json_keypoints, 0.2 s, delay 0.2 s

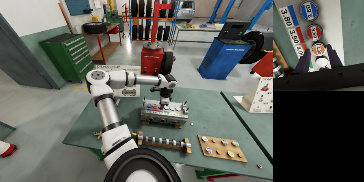R 675 -109 939, 1 1 -100, 100 1 1, 40. Base. Camera 251 12 1476, 71 10 -69, 14 -99 0
{"arm": {"points": [673.8, -110.7, 1059.4, 645.6, -109.6, 939.0, 705.3, -109.1, 939.8]}, "base": [0.0, 0.0, 0.000]}

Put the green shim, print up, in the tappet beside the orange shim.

{"arm": {"points": [662.2, -151.8, 1094.0, 630.6, -150.6, 973.5, 697.2, -150.2, 974.5]}}
